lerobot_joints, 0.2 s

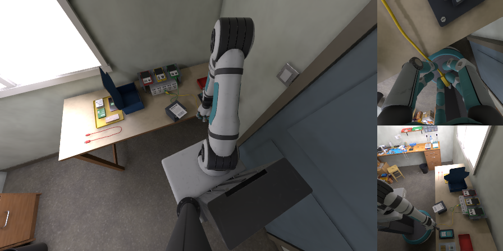R joints 27 37 129 0 14 151, 402 -174 859, 0 0 -100, -100 -3 0, 25, tips 0 -21 144, 21 -7 146, 11 17 145, -11 17 145, -21 -7 146. Torso joints 766. Base. Camera -1 157 1692, 42 -21 -89, -44 -90 0
{"j1.pos": 27.0, "j2.pos": 36.6, "j3.pos": 128.7, "j4.pos": 0.0, "j5.pos": 14.4, "j6.pos": 151.1, "grip.pos": 16, "thumb_x.pos": 0.0, "thumb_y.pos": -21.0, "thumb_z.pos": 144.5, "index_x.pos": 20.7, "index_y.pos": -7.0, "index_z.pos": 146.1, "middle_x.pos": 11.0, "middle_y.pos": 16.9, "middle_z.pos": 145.1, "ring_x.pos": -10.9, "ring_y.pos": 17.0, "ring_z.pos": 145.4, "little_x.pos": -20.9, "little_y.pos": -7.0, "little_z.pos": 146.2, "t1.pos": 765.5, "forward.pos": 0.0, "left.pos": 0.0, "turn_left.pos": 0.0}

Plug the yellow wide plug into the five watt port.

{"j1.pos": 26.9, "j2.pos": 36.6, "j3.pos": 128.7, "j4.pos": -0.1, "j5.pos": 14.5, "j6.pos": 151.3, "grip.pos": 30, "thumb_x.pos": 0.0, "thumb_y.pos": -36.3, "thumb_z.pos": 146.1, "index_x.pos": 27.6, "index_y.pos": -8.7, "index_z.pos": 146.2, "middle_x.pos": 12.5, "middle_y.pos": 28.1, "middle_z.pos": 143.6, "ring_x.pos": -12.4, "ring_y.pos": 28.2, "ring_z.pos": 143.9, "little_x.pos": -27.7, "little_y.pos": -8.6, "little_z.pos": 146.2, "t1.pos": 765.5, "forward.pos": 0.1, "left.pos": 0.0, "turn_left.pos": 0.0}
